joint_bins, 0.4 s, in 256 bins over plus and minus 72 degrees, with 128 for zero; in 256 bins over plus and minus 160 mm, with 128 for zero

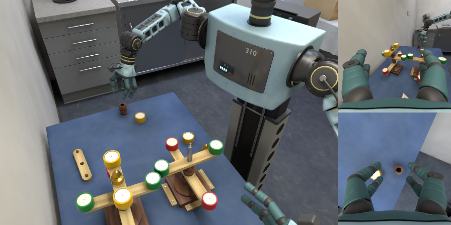R joints 95 133 -114 137 -108 57 -89, 279 -443 127, 36 3 -93, 8 -100 0, 54, tips 19 -35 131, 19 35 131, -19 35 131, -19 -35 131. L joints 24 52 -4 81 135 -87 8, 497 277 331, 16 -99 -7, -98 -15 -13, 112, tips 19 66 131, 19 -66 131, -19 -66 131, -19 66 131. Torso joints 739. Base. Camera 760 390 808, -51 -57 -65, -74 68 -1

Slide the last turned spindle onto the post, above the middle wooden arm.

114 125 123 120 131 109 116 123 128 128 128 128 128 128 128 128 128 128 128 128 128 128 128 128 128 128 128 255 128 128 128 128 128 128 128 128 128 128 128 128 129 128 128 128
